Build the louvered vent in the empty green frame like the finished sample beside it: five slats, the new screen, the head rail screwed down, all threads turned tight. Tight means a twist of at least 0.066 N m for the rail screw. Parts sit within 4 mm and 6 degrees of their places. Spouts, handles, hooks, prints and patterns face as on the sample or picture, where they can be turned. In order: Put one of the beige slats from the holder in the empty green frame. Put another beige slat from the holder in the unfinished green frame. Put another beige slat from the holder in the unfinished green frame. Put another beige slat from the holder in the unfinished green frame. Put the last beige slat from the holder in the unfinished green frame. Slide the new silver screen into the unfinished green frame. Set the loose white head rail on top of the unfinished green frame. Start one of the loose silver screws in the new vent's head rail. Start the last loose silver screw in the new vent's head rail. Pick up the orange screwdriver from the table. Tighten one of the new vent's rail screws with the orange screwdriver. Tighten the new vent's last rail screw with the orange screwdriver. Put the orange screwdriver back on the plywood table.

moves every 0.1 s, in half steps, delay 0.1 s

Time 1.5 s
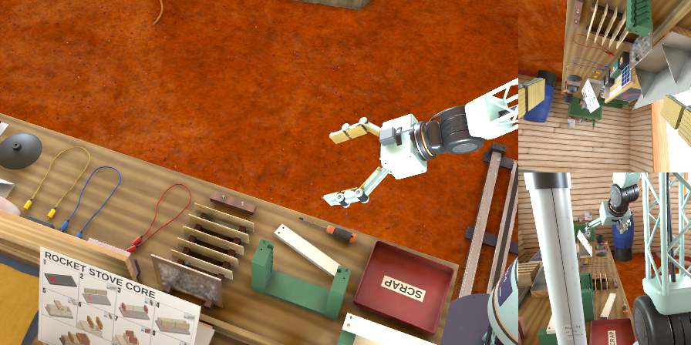C556 R544830475420560509487498401176e685689446

hold
R500498500
R500488500e500488500
R500476500e498476500
R500464500e498462500
R500458500e502458500
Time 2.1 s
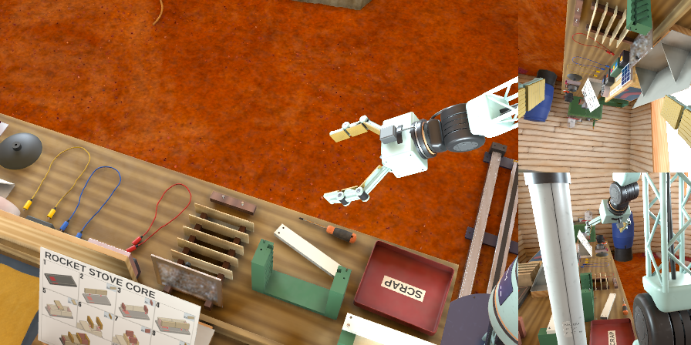C556 R544829475420560509487498401176e685687446

R500448500e510456498
R500448500e510458498
R500454500e504458499
R500458500e500458500
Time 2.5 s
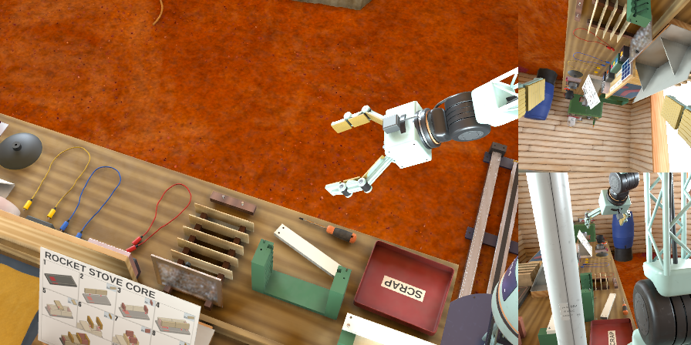C556 R545817475421560509487498401176e686678446

R500462500e496458501
R500460500e498458500
R498458500e500458500
R500458500e498458500
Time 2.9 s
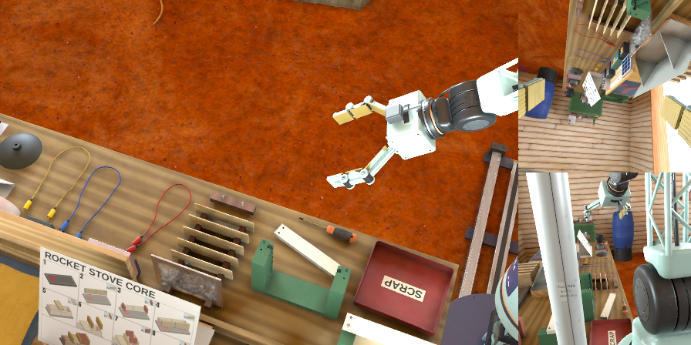C556 R545809475421560509487498401176e686669446

R502458500e498456500
R500456502e500456500
R500456500e500456500
R500456500e500456500
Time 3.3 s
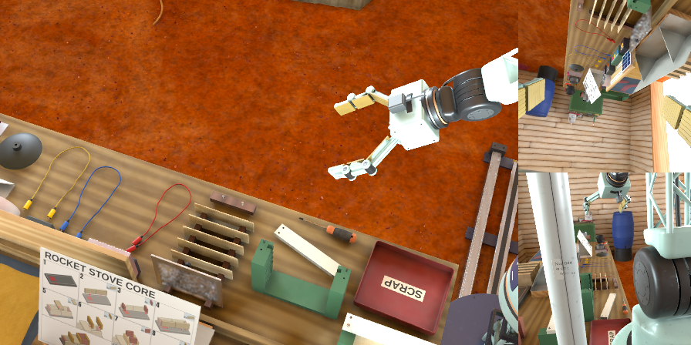C556 R545800475421560509487498401176e686660446

R498458500e498458500
R498460500e498458500
R500460500e498458500
R500460500e498458500
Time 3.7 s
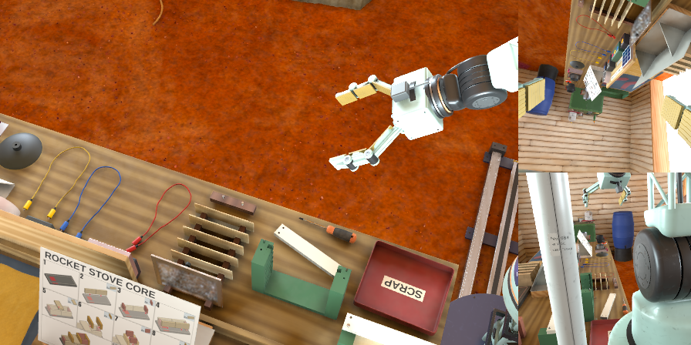C556 R545791475421560509487498401176e686651446

R500466500e490458502
R500478500e489468504
Re492484502
hold
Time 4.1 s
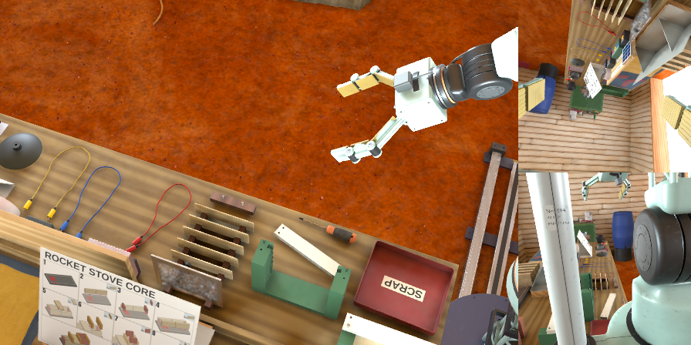C556 R544784475421560509487498401176e685643446

R502498500
hold
hold
hold
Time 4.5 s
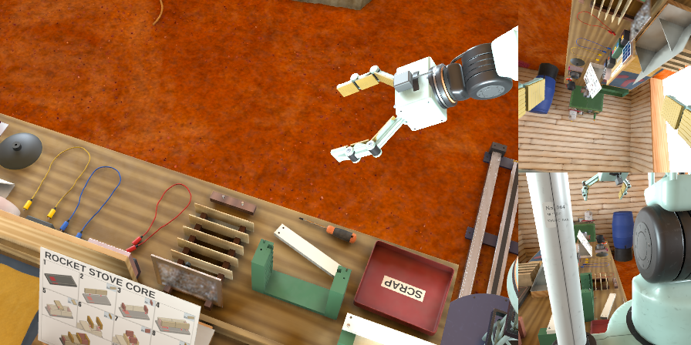C556 R545784475421560509487498401176e684642446

B500495500
B500487500
B500476500
B500465500
B500455500
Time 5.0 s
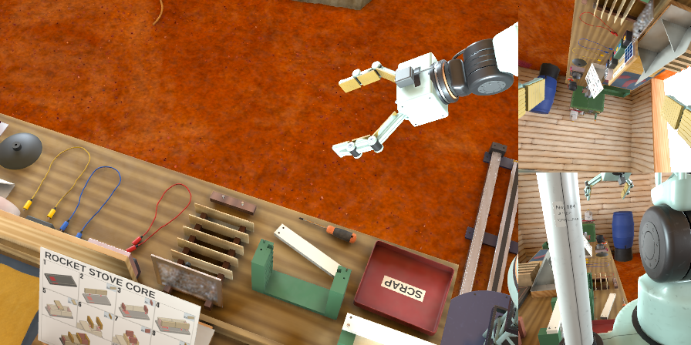C556 R546784480421560509487498401176e686642451

B500448500
B500442500
B500438500
B500435500
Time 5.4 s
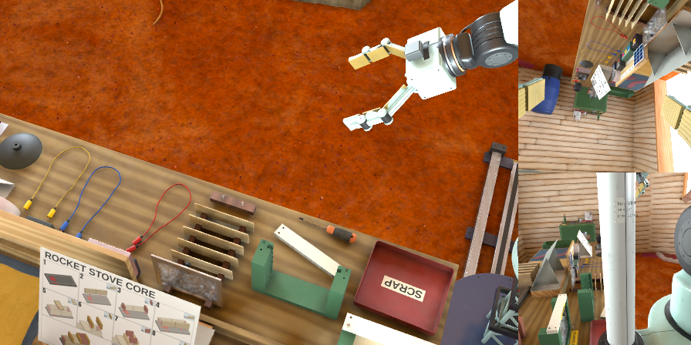C556 R553783497421560509487498401176e694642471

B500435500
B500436501
B500438501
B500443500
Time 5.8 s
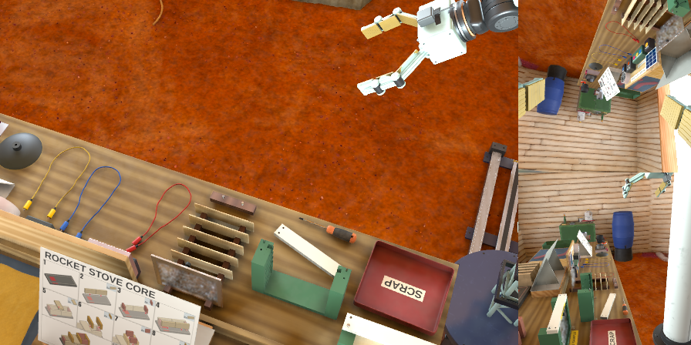C556 R563784525420560509487498401176e703642496

B500449500
B500457500
B500466500
B500476500
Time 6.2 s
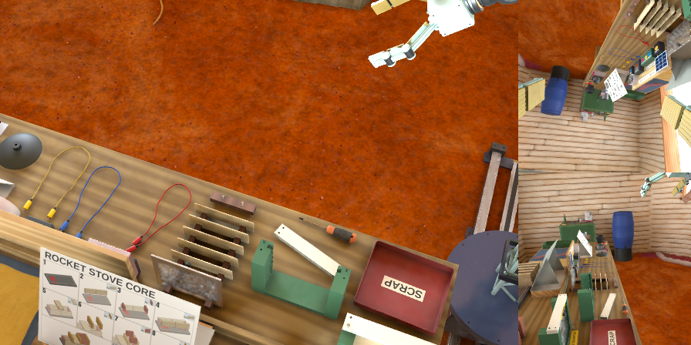C556 R571784546420560509487498401176e711642517

B500487500
hold
hold
hold
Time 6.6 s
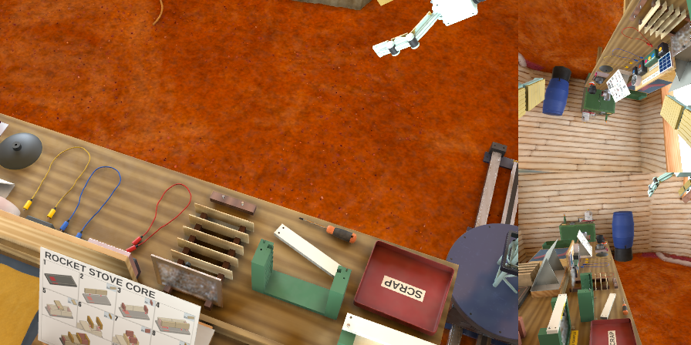C556 R574784552420560508488497401176e713642523

hold
hold
hold
R466530485481514498460
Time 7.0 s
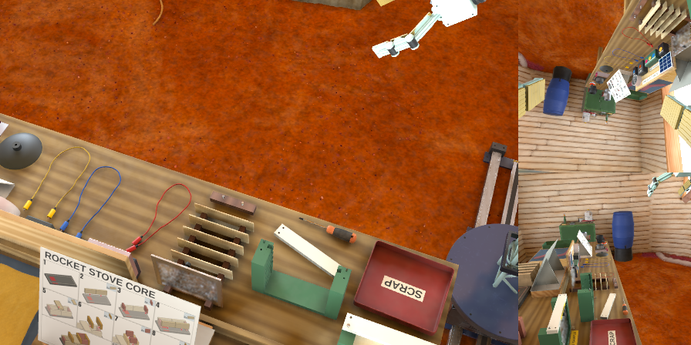C556 R573783552420560509487498401176e713642523

R434560469463528498460
R410578459456536497460
R418574460456536497460
R426568458457538499460
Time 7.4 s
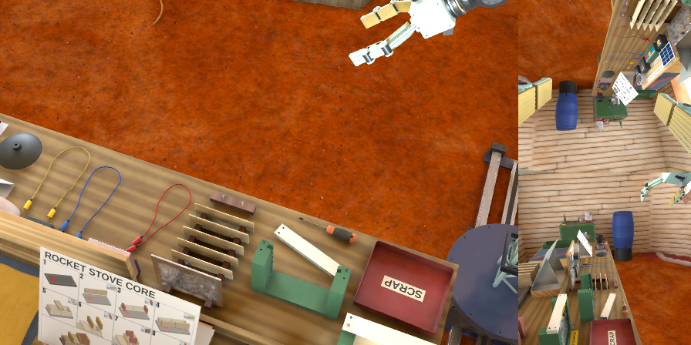C556 R562794547424564509470478407153e697646524

R418572460459538498460
R416574460461538498460
R422570461461540500460
R420570461462542502460
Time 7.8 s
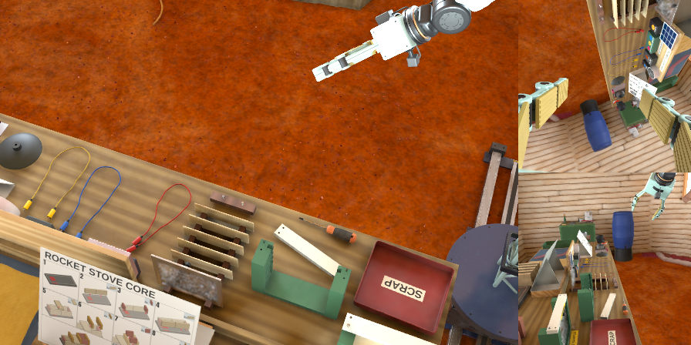C556 R545809538428569511445454430112e673654523

R418572460462542502460
R420572459462542504460
R420572461462544504460
R421574463462546506466
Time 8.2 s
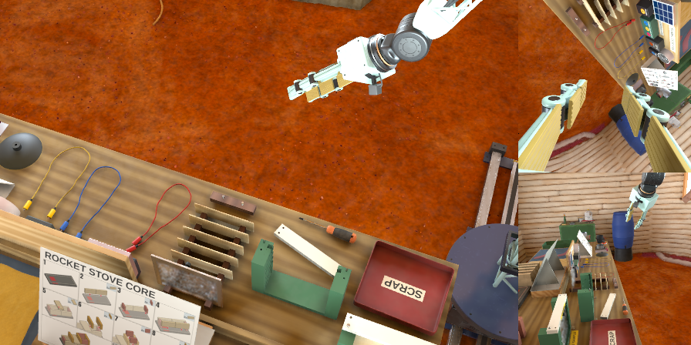C556 R531822531432572513430440461061e651665518

R425576464462548506500
R428582466462548506500
R430584468462550506500
R434588469462550506500
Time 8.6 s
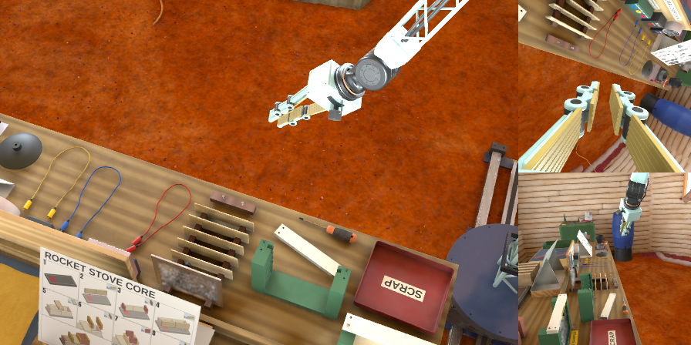C556 R513841522436575516426434510020e632679511

R439592470462550506500
R444594475462552506500
R448598476462552506500
R452600477462552506500
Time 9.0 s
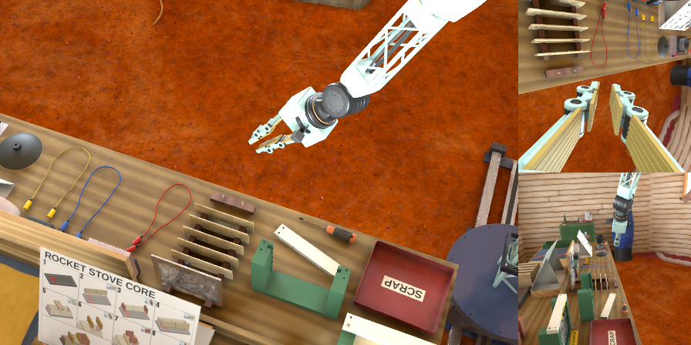C556 R500861516441579519440442554020e615696506

R453602481464554505500
R456600483464554505500
R455602481465554507500
R455602481465554509500
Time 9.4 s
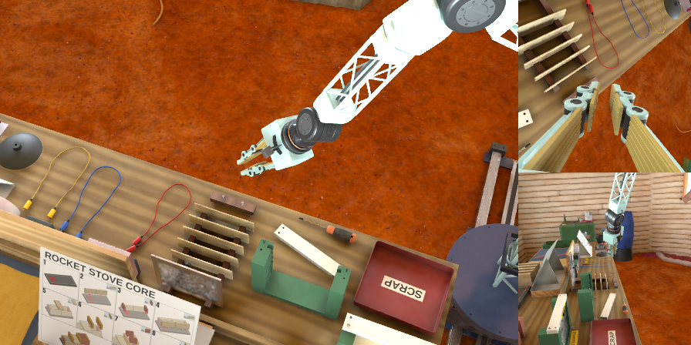C556 R491883511447583520469460586020e601715501

R455604481465554509500
R455602481465554509500
R456600483465554509500
R456602485471546508500
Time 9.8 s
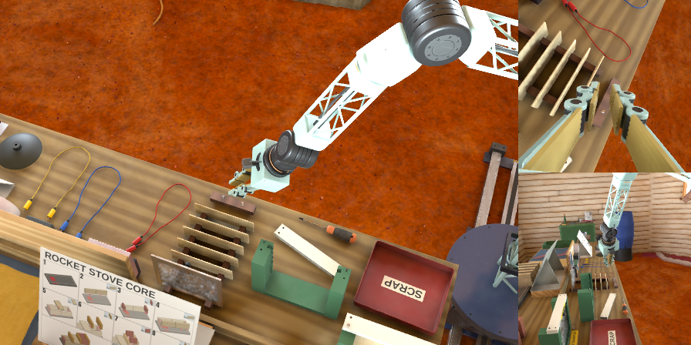C556 R483906507452585520509483598020e590736498

R463598489477536507500
R476566495487518507500
R488526500495504505500
R494500501
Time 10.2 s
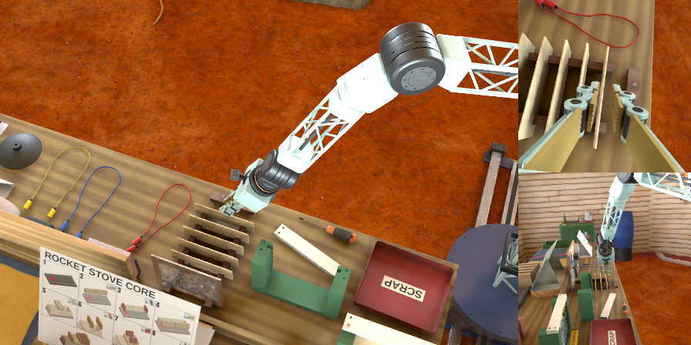C556 R476926504455587519536499593020e583756497

hold
hold
hold
hold
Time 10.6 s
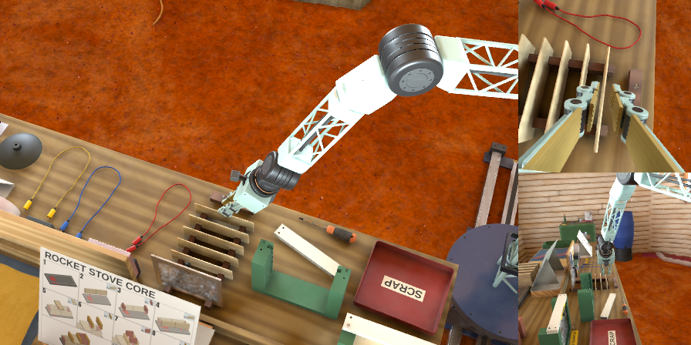C556 R476926504453587518535500594020e583756497

hold
R500524500
R498548500
R496564501500502500500
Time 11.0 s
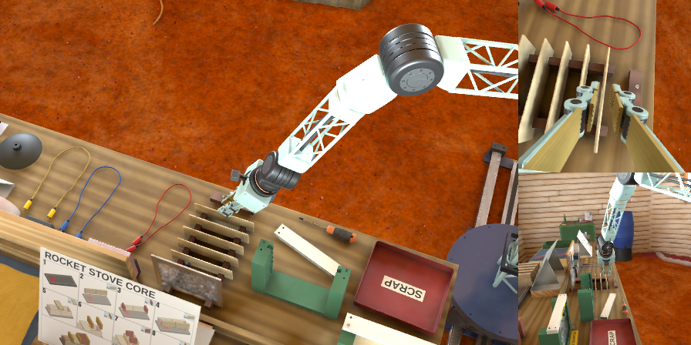C556 R476927504453587518535500594020e582757497

R494552499
R498530498
hold
R500500500
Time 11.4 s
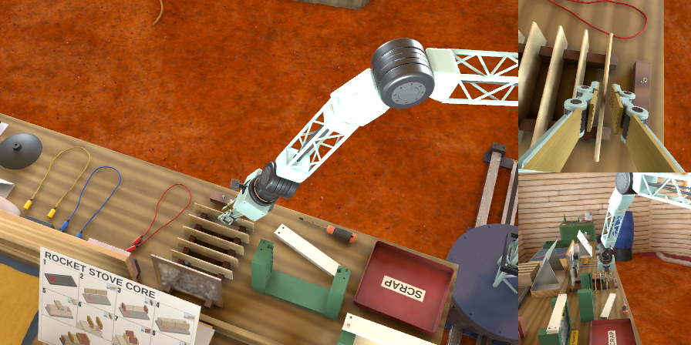C556 R475938504454587518536500593020e580767497

hold
hold
R500498500500500500480
R500498500
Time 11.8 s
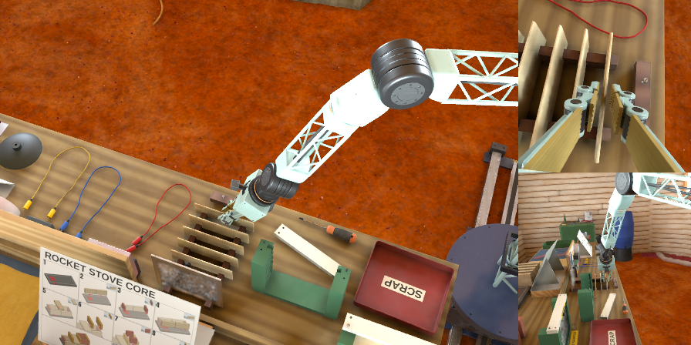C556 R475938504453587518536500593020e580767497

hold
hold
hold
hold
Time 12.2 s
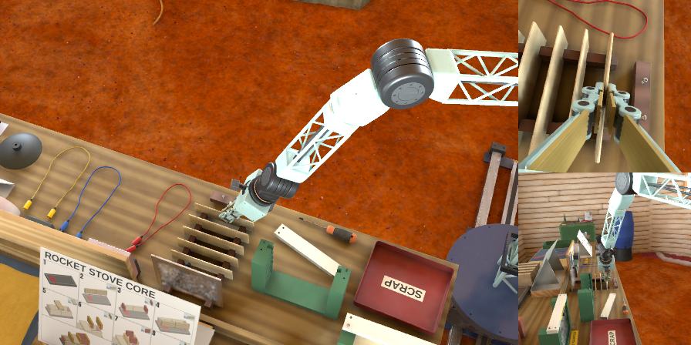C556 R475938504453587518536500593005e580767497

hold
hold
R498454500
R502410500
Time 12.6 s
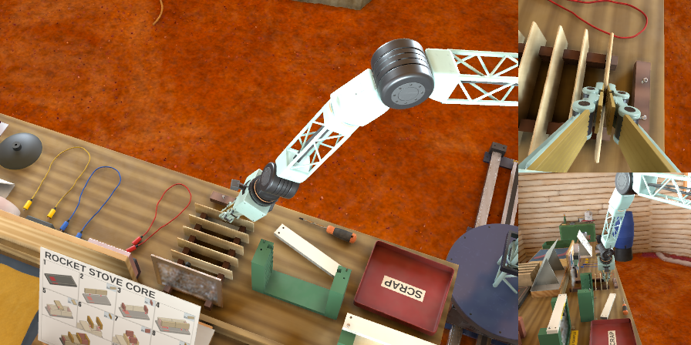C556 R475938504453587518536500593004e580767497

R519390494502500500500
R533412491502502502500
R542446487509502502500
R551470481513502505500
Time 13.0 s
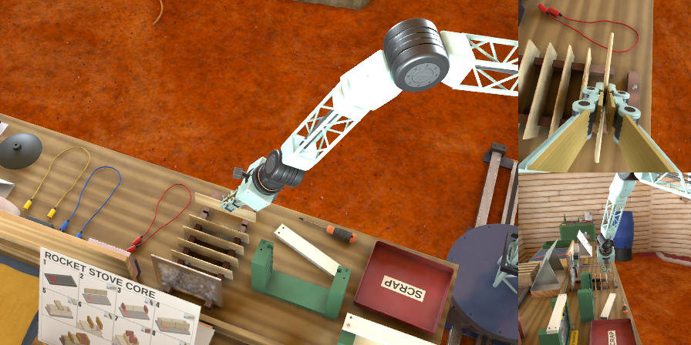C556 R478919503452586518536500593004e585750496

R553484479516500507500
R557490478514498509500
R560490475512498510500
R562494473506496511500
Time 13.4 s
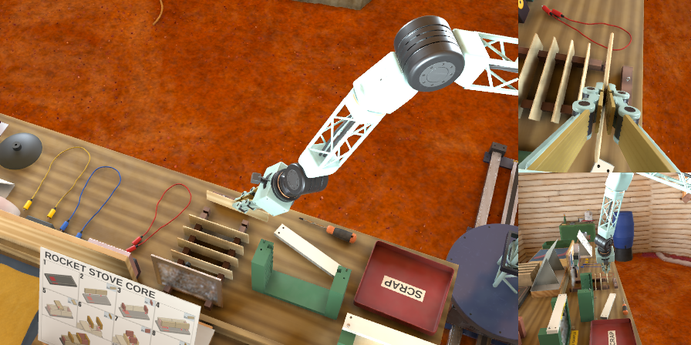C556 R489914499447581525535494593004e589742488

R561498471502494512500
R564496472497492513500
R565494470490492512500
R565498468482490510500
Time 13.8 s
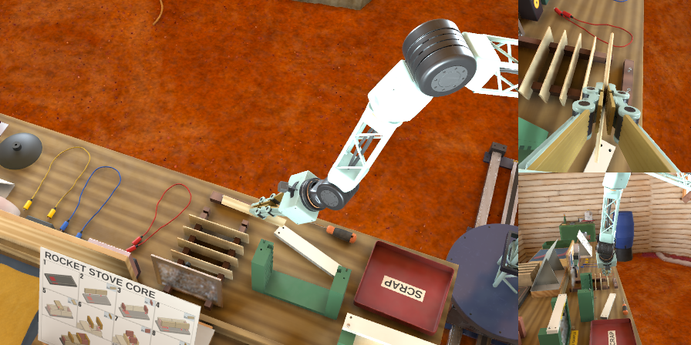C556 R502913493438574524531496595004e592738482

R564502466475490509500
R564502466469490508500
R563500467462492506500
R561500469459492500500
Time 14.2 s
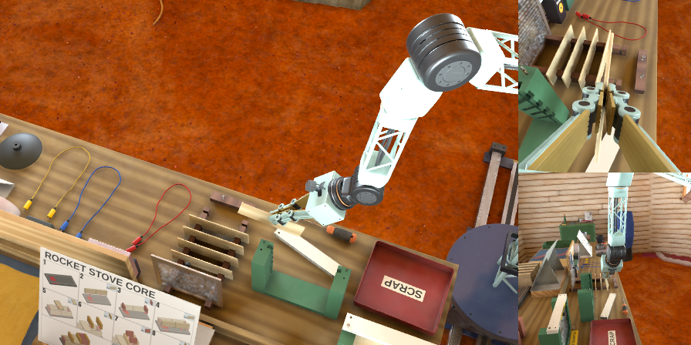C556 R515912486431571509525513596004e593735483

R554500473459492498500
R550500473458494496500
R546500476458494494500
R545500478458496492500
